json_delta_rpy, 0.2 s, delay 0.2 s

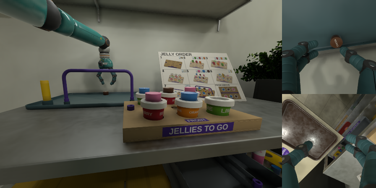R 420 -207 241, 0 0 -100, -1 100 0, 67, tips 0 -43 145, 12 42 146, -12 42 147. L 501 676 90, 10 8 -99, -60 80 0, 44, tips 0 31 145, 12 -30 147, -12 -30 147. Base. Head 43 9. Camera 164 63 122, 72 67 -16, 68 -73 0

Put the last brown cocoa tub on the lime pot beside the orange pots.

{"right": {"grip": 0.54}, "left": {"position": {"x": -0.3, "y": 3.2, "z": -3.6}}}
